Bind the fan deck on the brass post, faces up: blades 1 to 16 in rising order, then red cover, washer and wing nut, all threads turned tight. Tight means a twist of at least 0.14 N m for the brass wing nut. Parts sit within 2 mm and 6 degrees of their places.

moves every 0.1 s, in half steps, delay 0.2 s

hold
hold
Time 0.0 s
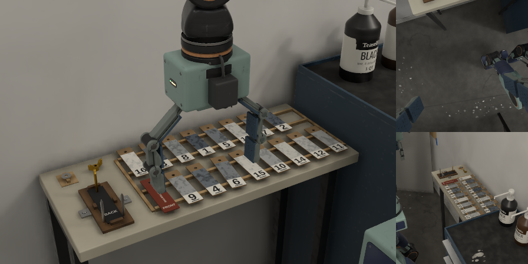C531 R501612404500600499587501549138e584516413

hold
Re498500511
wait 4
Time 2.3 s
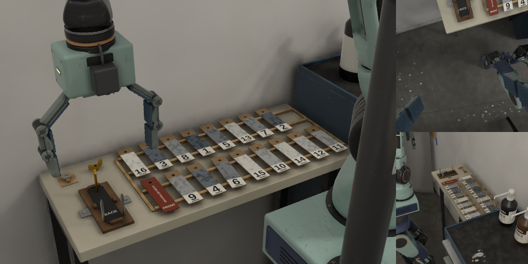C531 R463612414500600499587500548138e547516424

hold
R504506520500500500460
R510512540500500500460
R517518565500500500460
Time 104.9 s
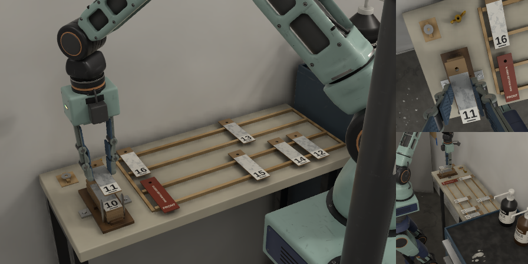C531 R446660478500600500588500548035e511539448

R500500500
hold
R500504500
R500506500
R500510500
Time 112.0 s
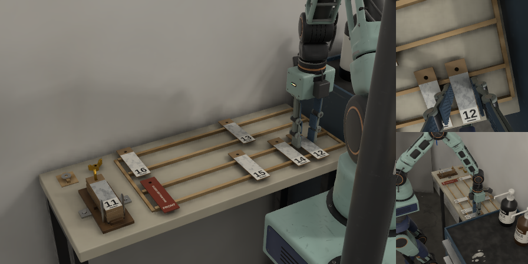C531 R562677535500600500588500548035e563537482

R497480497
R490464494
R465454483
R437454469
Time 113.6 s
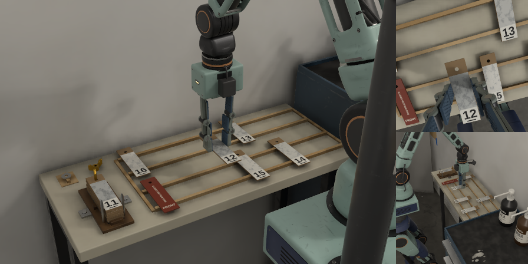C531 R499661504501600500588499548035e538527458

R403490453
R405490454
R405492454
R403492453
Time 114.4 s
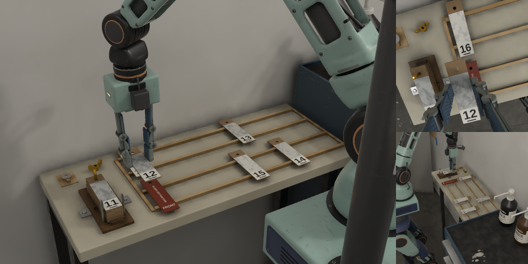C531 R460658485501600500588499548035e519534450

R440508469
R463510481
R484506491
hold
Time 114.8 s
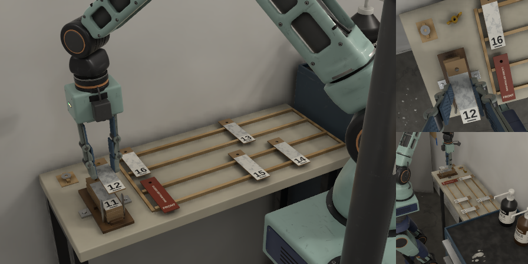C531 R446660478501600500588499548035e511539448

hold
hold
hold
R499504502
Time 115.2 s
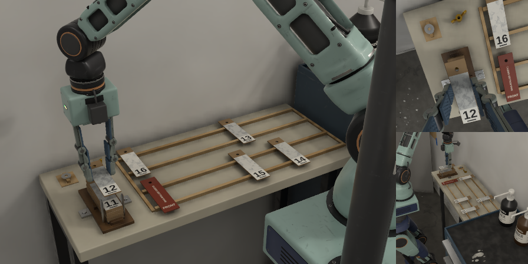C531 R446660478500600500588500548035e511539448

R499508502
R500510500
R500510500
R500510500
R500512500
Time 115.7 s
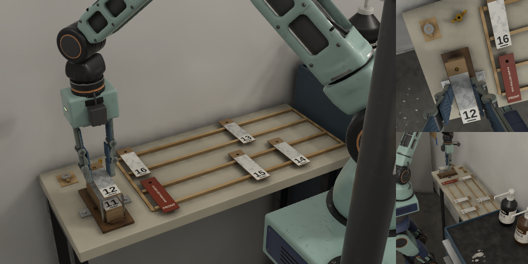C531 R446662478500600500588500548035e510540449

R500512500
R500512500
R500512500
R500512500
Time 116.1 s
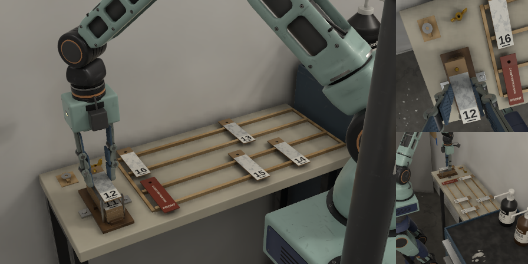C531 R446664478500600500588500548035e509541449

R500510500
R500510500
R500510500
R500512500
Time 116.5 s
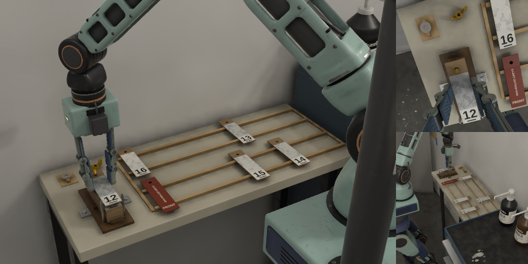C531 R446667478500600500588500548035e508542450

R500510500
hold
hold
R500502500500500500510
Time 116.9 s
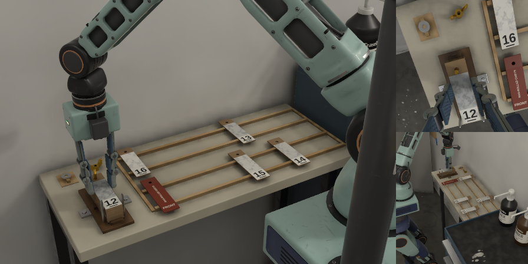C531 R446668478500600500588500548035e508543450

R500502500500500500509
hold
hold
R502488501
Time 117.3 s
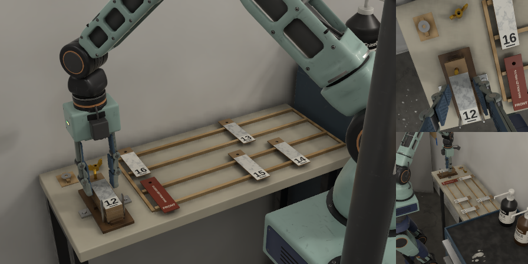C531 R446669478500600500588500548044e508543450

R503470503
R515456516
R537450537
R557464557
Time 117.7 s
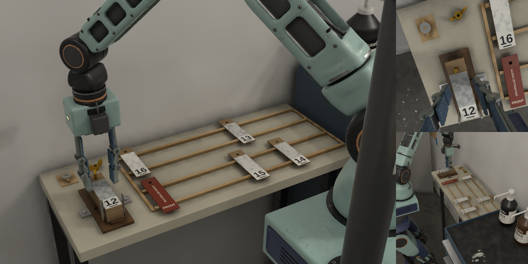C531 R448662480500600500588500548044e511540450

R570486569
R575502575
R576506577
R576506577
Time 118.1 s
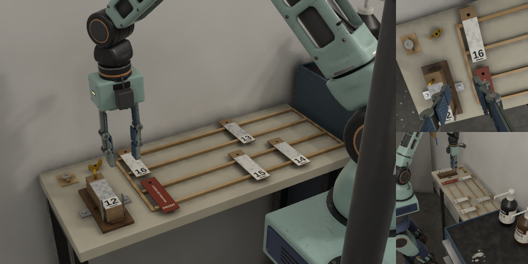C531 R461659493500600500588500548044e519535455

R575506575
R577506580
R576506577
R576508577
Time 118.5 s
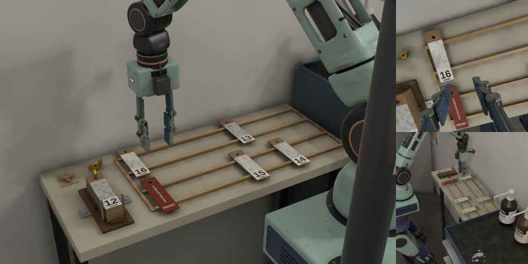C531 R478660510500600500588501548044e527535462

R575508575
R576506577
R576504577
R575508575
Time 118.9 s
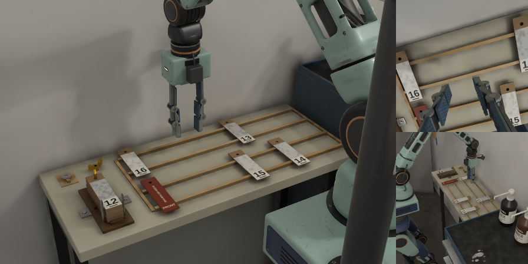C531 R494661527500600500588500548044e533536471

R575512575
R572520573
R567532566
R552536553
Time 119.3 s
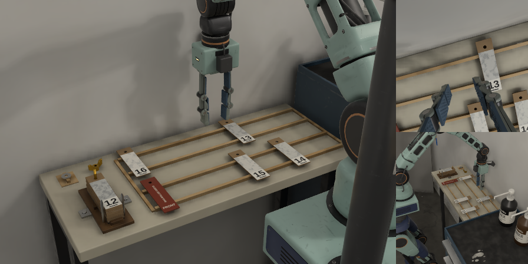C531 R511664544500600500588500548044e540541480

R535534536
R518524519
R506512508
hold
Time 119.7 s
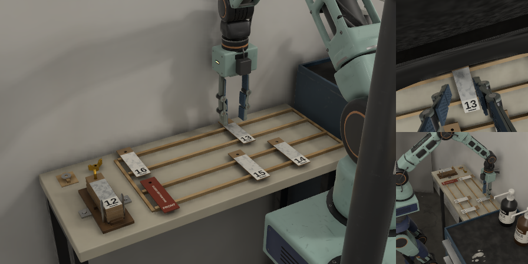C531 R519671552500600499588501548044e543547487

hold
hold
R498510499
R498522499
R498526499
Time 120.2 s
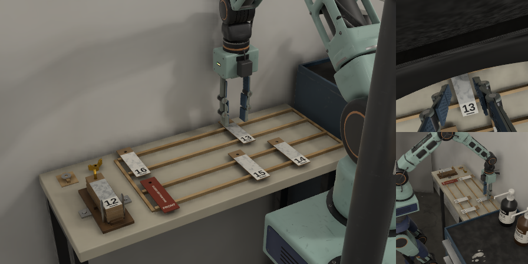C531 R519672552500600500588500548044e543548487

R499520502
R500512500
hold
hold
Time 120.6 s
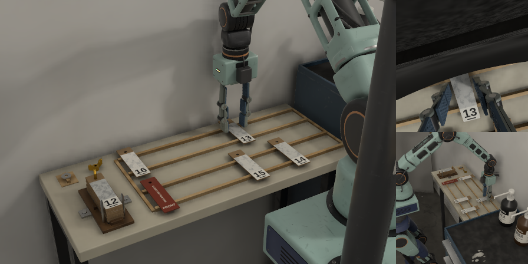C531 R519677552500600500588500548044e542550489

hold
R500500500500500500482
hold
hold
hold
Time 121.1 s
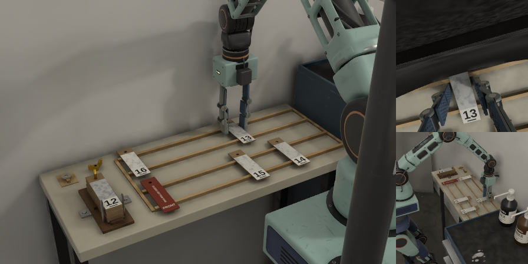C531 R519677552500600500588500548042e542550489

hold
hold
R498490499
R495472496
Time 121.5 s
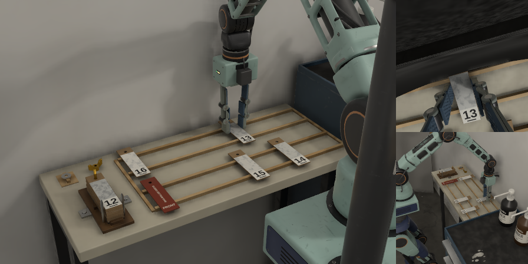C531 R519677552500600500588500548035e542550489

R482456481
R463450460
R446458440
R434474430
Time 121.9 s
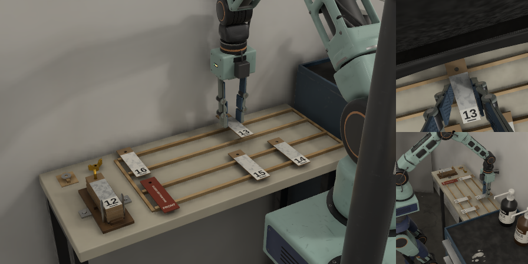C531 R515669548500600500588500548035e541544484

R428486424
R429488423
R429488423
R428488422
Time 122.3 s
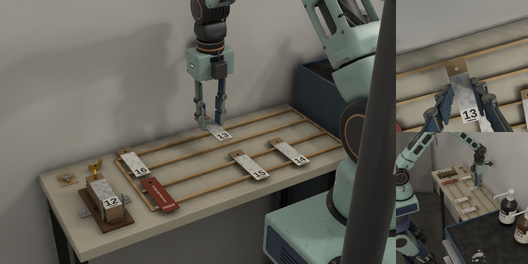C531 R498664530500600501588500548035e535538474

R426490423
R428490424
R428488422
R426488420
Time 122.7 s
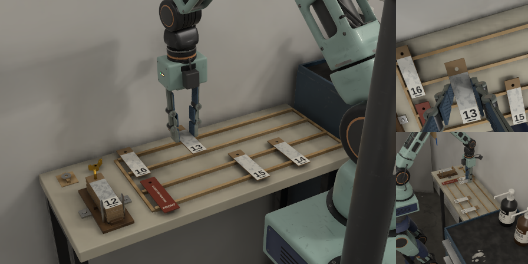C531 R484662515500600500588500548035e529535464

R428488422
R428490424500500500500
R427490426
R422492425
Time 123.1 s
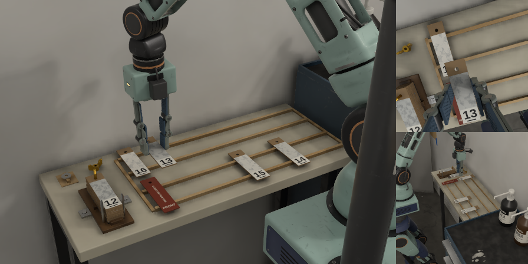C531 R469659498500600500588500548035e523534456

R423496430
R425502437
R438508452
R457510468
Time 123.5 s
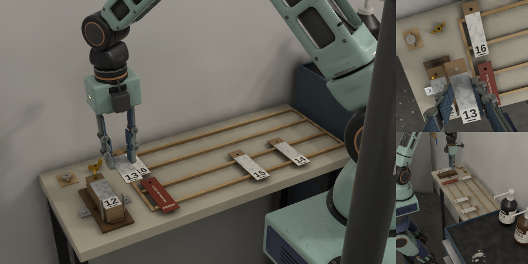C531 R452658482501600500588499548035e515537450

R476510482
hold
hold
hold
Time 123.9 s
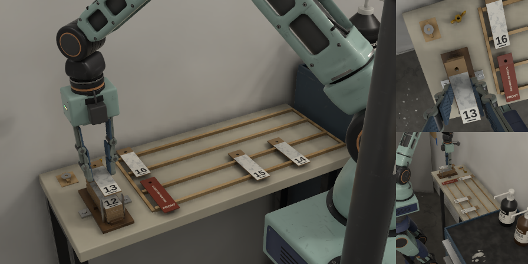C531 R446660477500600500588500548035e511539448

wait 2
R500502500
R500506500500502500500
R500510500
R500512500
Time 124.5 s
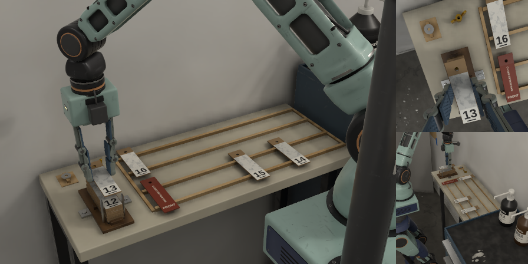C531 R446660478500600500588500548035e511539448

R500510500
R500510500
R500512500
R500512500
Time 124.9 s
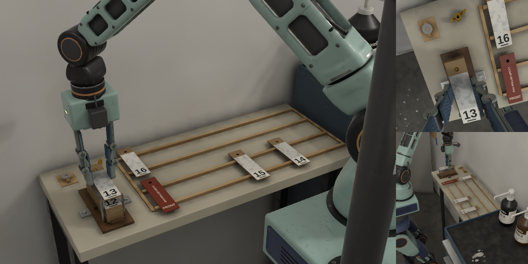C531 R446663478500600500588500547035e510540449

R500512500
R500512500
R500512500
R500510500
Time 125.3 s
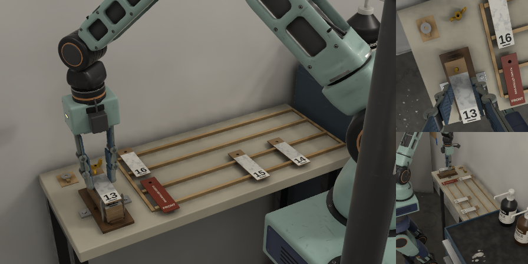C531 R446665478500600500588500547035e509541449

R500510500
R500508500
hold
R500500500
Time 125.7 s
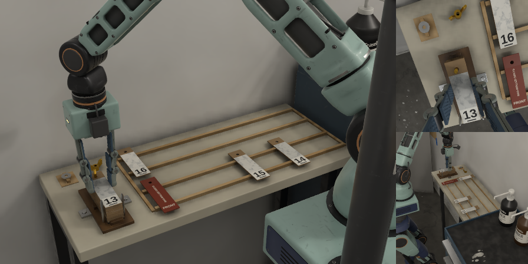C531 R446668478500600500588500547035e508542450

hold
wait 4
R500500500500500500510
R500500500500500500509
hold
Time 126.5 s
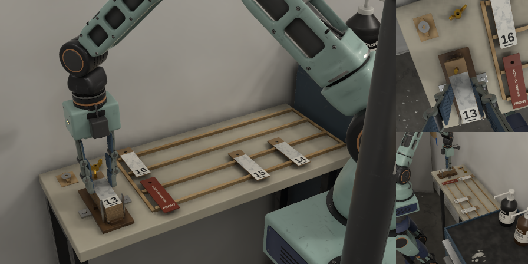C531 R446668478500600500588500547036e508542449

hold
R502490501
R504472501
R521458510
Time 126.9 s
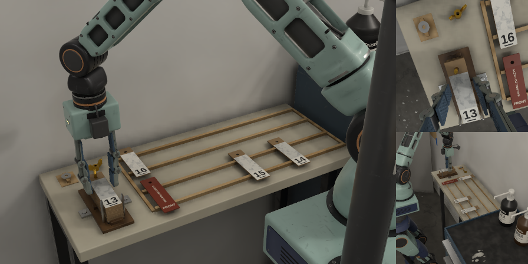C531 R446667478500600500588500547044e508542449

R548456523
R574468537
R588488542
R594502544
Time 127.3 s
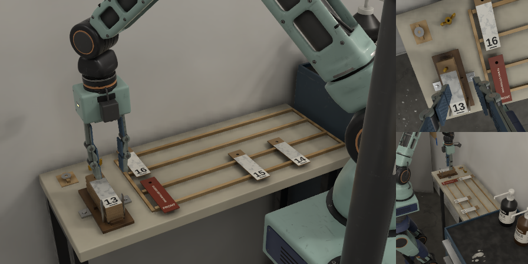C531 R456658482500600500588500547044e517535449

R595506546
R597504547
R594504547
R595506546
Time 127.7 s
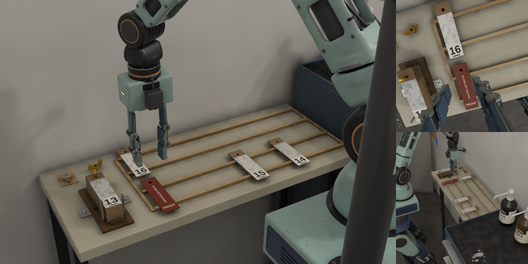C531 R476659492499600500588500547044e528529453

R595506546
R595506546
R597506547498498499500
R595506546
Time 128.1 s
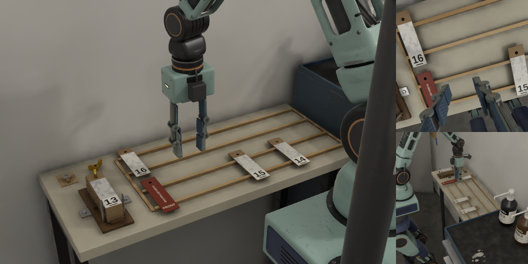C531 R497660502500600500588500547044e537526456

R597504547
R595504546
R595504546
R595508546
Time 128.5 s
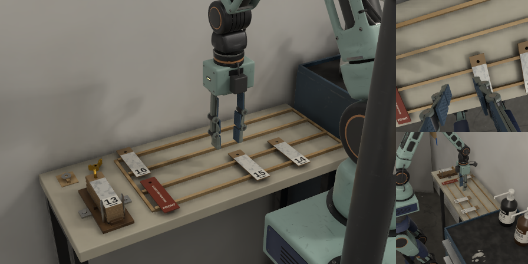C531 R521661514500600499588501548044e545526461

R595512546
R588520545
R581532541501498498500
R566536531
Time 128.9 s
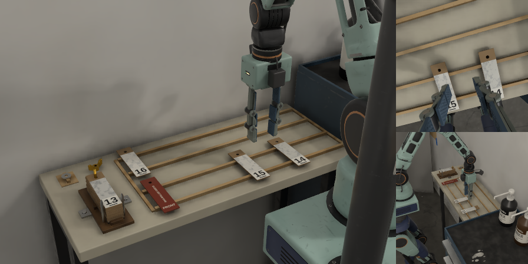C531 R538664522500600500588501548044e553527467

R544534520
R522524511
R509512505
hold
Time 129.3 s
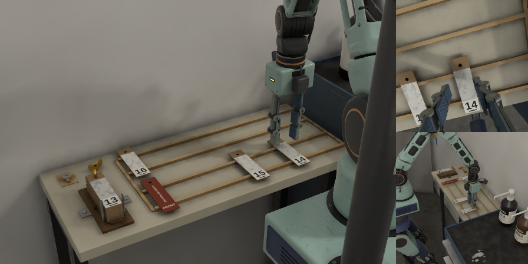C531 R549671527500600500587500549044e557532474

hold
hold
R500510500
R500522500500502500500
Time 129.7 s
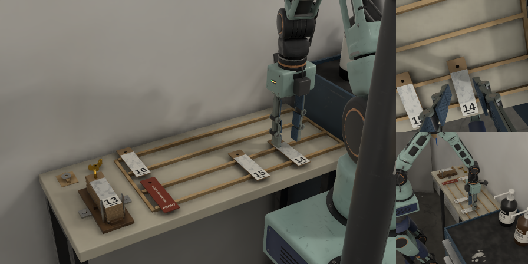C531 R549672528500600500587500549044e557532475

R500526500
R499520502
R500512500
hold
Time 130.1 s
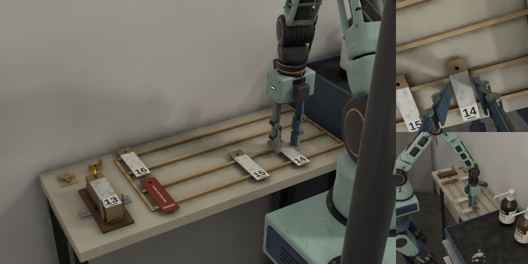C531 R549676528500600500588500548044e556534478

hold
hold
R500500500500500500482
hold
hold
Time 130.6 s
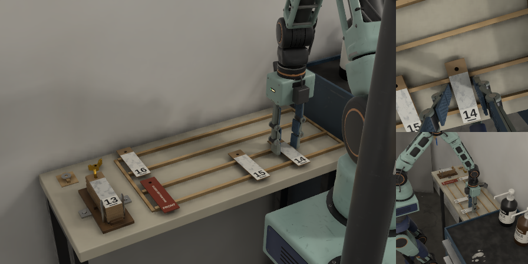C531 R549677528500600500588500548044e556534478

hold
hold
hold
R497490500
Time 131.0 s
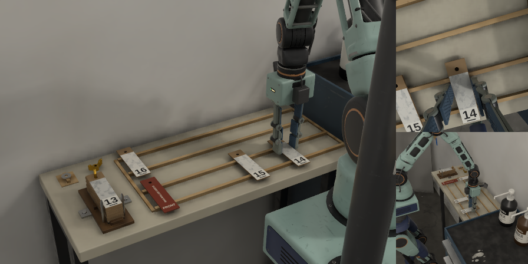C531 R549677528500600500588500548035e556534478

R494472498
R478456489
R453452478
R428458467
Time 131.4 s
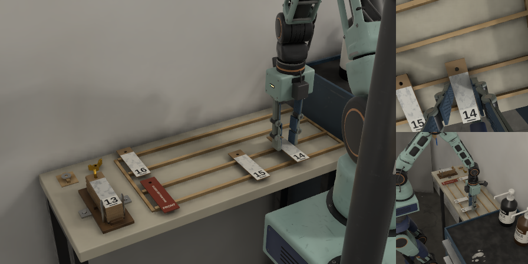C531 R547671527500600500588500548035e556531474

R413476459
R407488454
R405490454
R405488454
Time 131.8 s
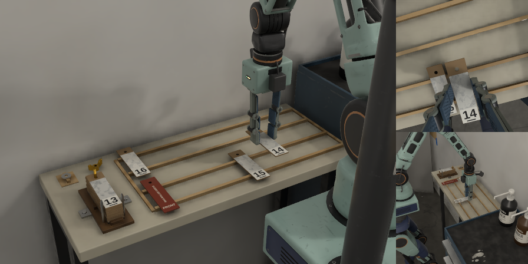C531 R530665518501600500588499548035e548527465

R405490454
R405490454
R406490456
R406490456
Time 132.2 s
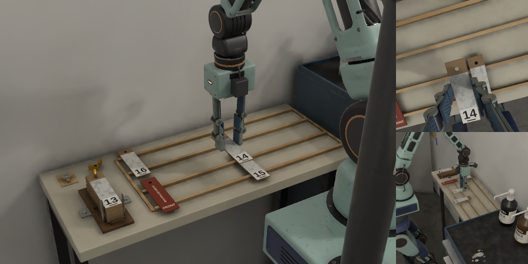C531 R509663508501600500588499548035e540527460

R405490454
R406490456
R403490456
R405490454
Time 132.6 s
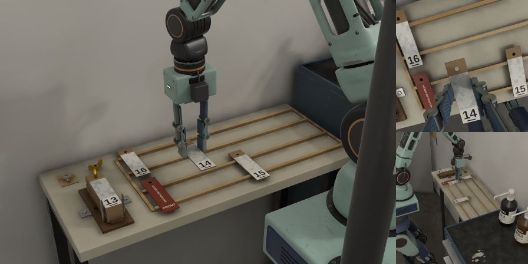C531 R488660498501600500588499548035e532528455

R405492454
R406492456502502501500
R408494457
R409498455
